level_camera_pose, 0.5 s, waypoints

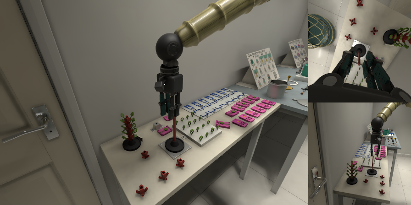R 41 292 484, -2 100 -3, -65 1 76, 30. Camera 506, -3 46 89, 100 7 0
R510573371498600497435501576030

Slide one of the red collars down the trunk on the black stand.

R503584349499593464400502506030
